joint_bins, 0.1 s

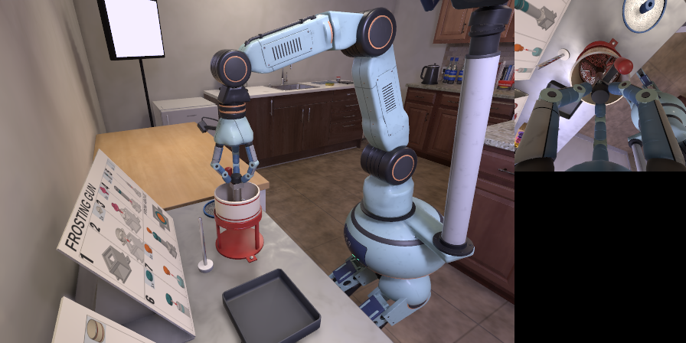R joints -10 5 91 -2 73 168, 437 72 210, 0 -1 -100, -92 -38 0, 29, tips 0 -23 146, 19 11 147, -20 12 146. Torso joints 190. Base. Camera 492 681 498, -16 -89 -42, -98 18 -2

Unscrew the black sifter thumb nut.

128 128 128 128 128 128 19 128 128 128 127 127 128 129 127 128 128 128 128 128
